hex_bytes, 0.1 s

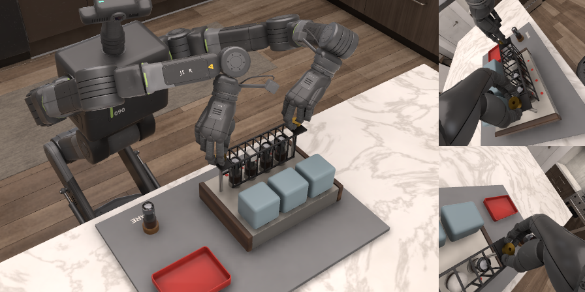R -1 887 939, 0 100 0, -41 0 -91, 19, tips 15 28 125, 24 61 126, 6 63 126, -10 40 66, -21 39 60. L 189 886 1069, -1 100 0, 74 1 67, 20, tips 16 -27 125, 24 -62 126, 6 -64 126, -10 -40 66, -21 -39 59. Base. Camera 1076, 0 67 74, 100 1 0

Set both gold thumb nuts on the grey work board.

8077FB8048138026E8F9F80E86E7DA7F27D47F28007D37F08007F37F48008008008008008008008086E9F8980B7957D27EB8277E27F382A7E18017FF7DA7FC8017D8800800800
